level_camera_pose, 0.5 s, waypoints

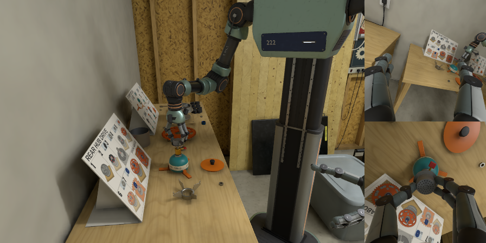R -46 447 931, -1 100 0, 80 0 -61, 32, tips 0 -25 145, 12 25 147, -12 23 146. L 341 386 467, -99 7 15, 11 -38 92, 126, tips 0 75 145, 12 -74 147, -12 -74 147. Base. Camera 598, -2 36 93, 100 5 0
R488612483499600500580500439032t500500500i500500500m500500500 L585597367401507515511462592126t500500500i500500500m500500500 B500500500

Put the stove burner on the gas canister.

R489612483499600500549500413017t500514496i500488497m500491497
